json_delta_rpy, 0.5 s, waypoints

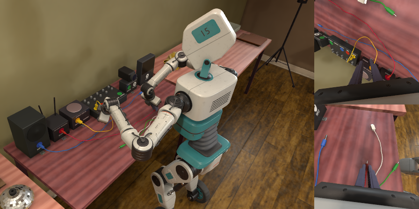R 368 15 32, 8 -48 -88, -99 -14 -1, 10. L 395 440 161, 60 -13 -79, -51 70 -50, 26. Base. Camera -583 1074 1180, 52 -59 -61, -68 -72 11

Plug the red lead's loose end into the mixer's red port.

{"right": {"position": {"x": 41.2, "y": 43.6, "z": 50.0}, "rotation": {"roll": 17.4, "pitch": -3.8, "yaw": -4.2}, "grip": 0.00}, "left": {"position": {"x": -0.8, "y": -0.1, "z": -0.6}}, "base": {"forward": -0.2, "left": 0.0, "turn_left": 0.0}}
